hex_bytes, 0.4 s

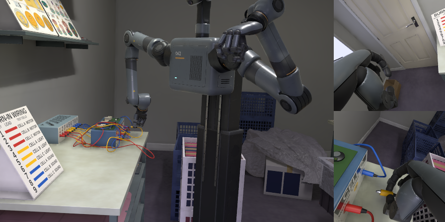R -178 444 2080, -32 95 -4, 19 11 98, 0, tips 17 34 107, 25 54 109, 6 45 63, -14 43 56. L 190 9 1060, -16 98 -11, 80 20 56, 10, tips 18 -28 107, 26 -65 109, 6 -44 75, -13 -40 67. Base. Camera 1307, 1 16 99, 100 -4 0

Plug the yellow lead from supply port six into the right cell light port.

8217FD82580380D81DFFF7FD7C481980082D825800800800800800800800800800800800800E48800800800800800800800800800800800800800800800
